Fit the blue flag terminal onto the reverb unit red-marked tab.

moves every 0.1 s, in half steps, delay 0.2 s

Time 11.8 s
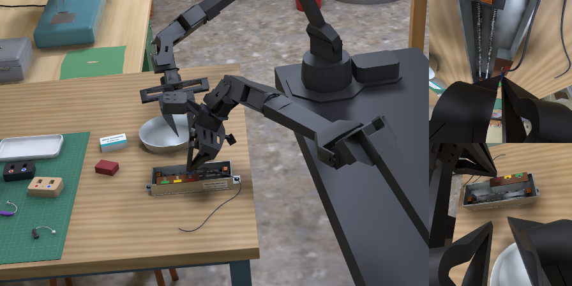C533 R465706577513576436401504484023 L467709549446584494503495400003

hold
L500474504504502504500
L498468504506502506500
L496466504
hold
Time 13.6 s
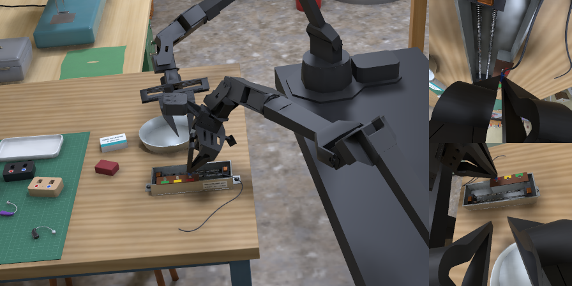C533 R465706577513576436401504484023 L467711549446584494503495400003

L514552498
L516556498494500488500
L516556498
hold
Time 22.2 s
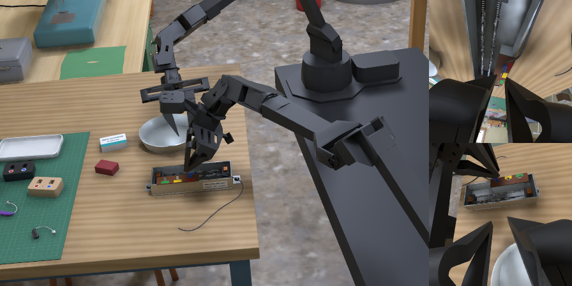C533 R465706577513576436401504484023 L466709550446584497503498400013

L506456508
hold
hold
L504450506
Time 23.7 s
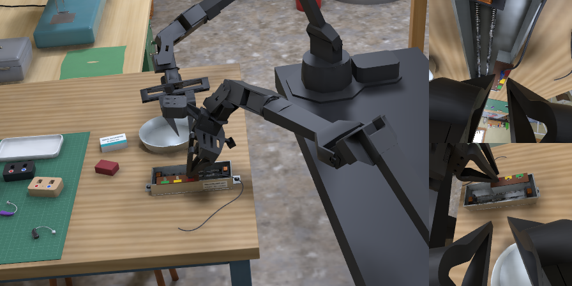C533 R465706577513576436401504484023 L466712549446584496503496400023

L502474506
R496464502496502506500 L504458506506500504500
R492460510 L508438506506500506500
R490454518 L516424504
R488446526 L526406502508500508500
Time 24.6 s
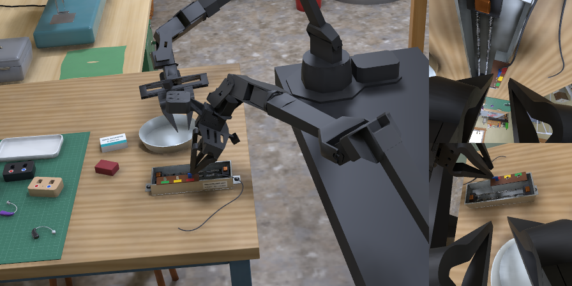C533 R464703581513576436401504484023 L470706548446584495503496400023

R494446526 L540402486
R494450520 L528416486
L518434490
hold
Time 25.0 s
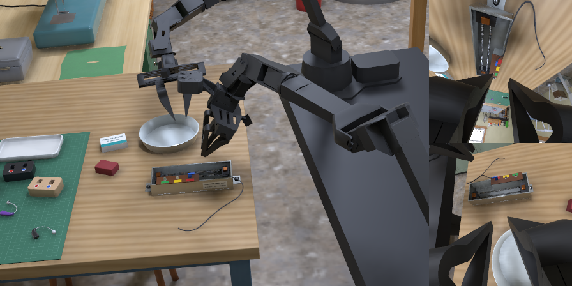C533 R463699585513576436401504484023 L477696546446584495503496400023

hold
hold
hold
hold
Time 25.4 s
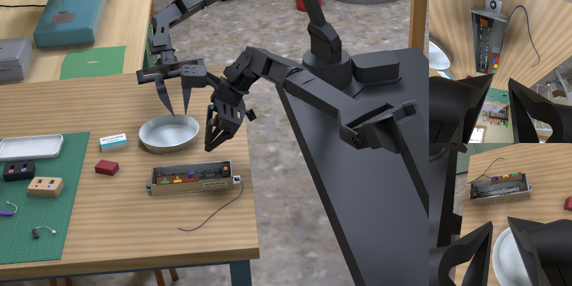C533 R463698586513576436401504484023 L478694545446584495503496400023

hold
hold
hold
hold
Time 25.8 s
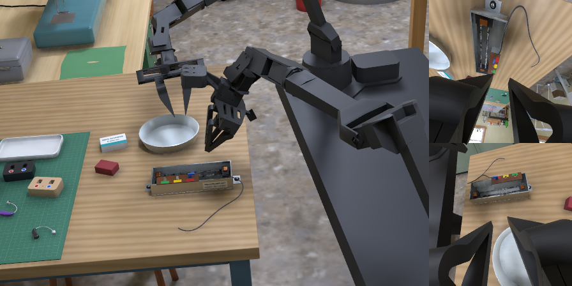C533 R463698586513576436401504484023 L478694545446584495503496400023

hold
hold
hold
hold
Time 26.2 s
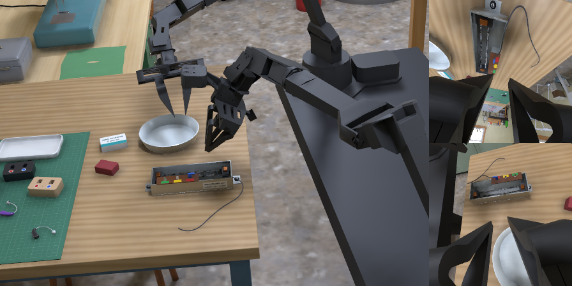C533 R463698586513576436401504484023 L478694545446584495503496400023

done
